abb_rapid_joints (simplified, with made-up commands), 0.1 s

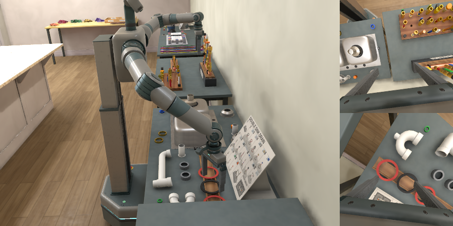R joints 78 78 -116 75 -81 53 -32, 452 -710 102, 0 0 -100, -44 90 1, 127. L joints 117 75 -109 107 99 -95 31, 504 500 428, 0 0 -100, 0 100 0, 128. Torso joints 785. Base. Camera 275 -1852 984, -1 91 -42, 100 -1 -4
T_ROB_R: MoveAbsJ [77.9,77.9,-115.9,74.6,-81.1,53.1,-31.9], v10, fine, tool0;
T_ROB_R: g_MoveTo 126.7;
T_ROB_L: MoveAbsJ [117.4,75.4,-109.2,107.3,98.6,-95.0,31.3], v10, fine, tool0;
T_ROB_L: g_MoveTo 128.0;
Set_torso [784.5];
Set_base [0.0,0.0,0.0];

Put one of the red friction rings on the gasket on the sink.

T_ROB_R: MoveAbsJ [73.6,75.1,-115.3,65.0,-74.3,51.0,-29.0], v400, fine, tool0;
